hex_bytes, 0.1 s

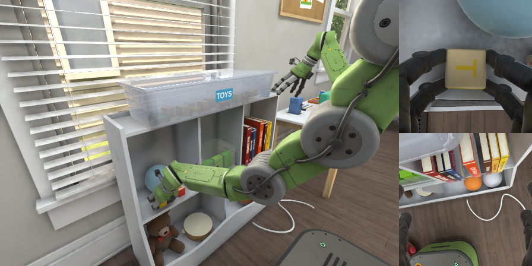R 430 178 957, -39 87 31, 84 20 51, 126, tips 18 -74 147, 18 74 147, -18 74 147, -18 -74 147. L -182 570 642, -37 82 44, 77 0 64, 34, tips 18 25 146, 18 -25 146, -18 -25 146, -18 25 145. Camera 970, -1 38 93, 100 3 0

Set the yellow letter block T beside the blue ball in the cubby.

800800800800800800000800800800800800800800800800800800800800800800800800800D7980086682680076684080076684080088D833
